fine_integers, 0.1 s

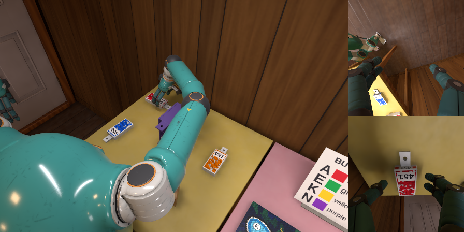R 662 -30 54, 9 28 -95, -96 29 0, 79, tips 0 -48 146, 12 48 147, -12 47 147. L 281 459 170, 3 -4 -100, 68 73 -1, 102, tips 0 60 146, 12 -59 147, -12 -59 147. Base. Camera -146 -373 832, 65 23 -72, 33 -94 0
66187,-3006,5398,-17206,23166,2568,7894,0,-4849,14562,1151,4792,14680,-1151,4718,14651,28109,45863,16969,11349,28863,-386,10221,0,6020,14554,1151,-5893,14658,-1152,-5929,14679,0,0,0

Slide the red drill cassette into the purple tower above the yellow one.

66191,-2991,3692,-17200,23155,2560,7343,0,-4703,14562,1151,4322,14680,-1151,4207,14651,28116,45866,16963,11351,28863,-387,10249,0,5990,14545,1151,-5893,14649,-1152,-5944,14653,-24,2,-1
